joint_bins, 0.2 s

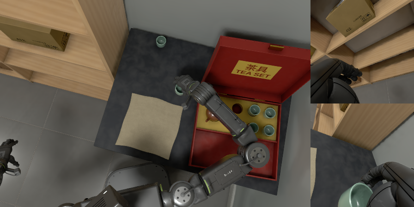R joints 85 79 -74 113 86 -63 11, 495 -321 169, 0 0 -100, 92 40 0, 44, tips 13 11 104, 20 66 105, 6 68 105, -9 35 47, -18 35 42. L joints -57 68 74 129 79 -74 19, 369 428 159, 0 0 -100, -100 0 0, 81, tips 13 10 103, 18 -89 104, 3 -90 105, -11 -90 102, -24 -88 86. Torso joints 633. Base. Camera 193 -135 1293, 22 -5 -97, -21 -98 0

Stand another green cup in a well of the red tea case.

123 155 129 130 152 132 92 92 128 128 128 128 128 128 128 128 128 128 128 128 128 128 128 128 128 128 128 128 128 128 255 128 128 128 128 128 128 128 128 128 128 128 128 128 128 128 128 128 128 128
